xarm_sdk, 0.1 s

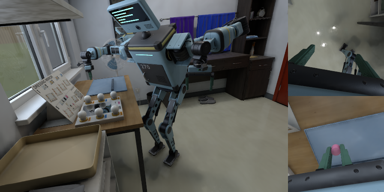R 370 -514 133, -1 -1 -100, -57 -82 2, 22. L 237 460 172, -1 1 -100, 41 -91 -1, 110. Base. Camera 987 789 474, -65 -66 -39, -68 72 -9
right.set_servo_cartesian([369.7, -513.8, 132.9, 179.1, -0.2, -34.6])
right.set_gripper_position(173)
left.set_servo_cartesian([237.2, 460.0, 171.7, -179.4, 0.4, 24.3])
left.set_gripper_position(850)
base.move(0.0, 0.0, 0.0)

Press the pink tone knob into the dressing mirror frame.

right.set_servo_cartesian([391.4, -463.2, 132.9, 179.6, 0.0, -34.1])
right.set_gripper_position(0)
left.set_servo_cartesian([237.2, 460.1, 171.7, -179.4, 0.4, 24.3])
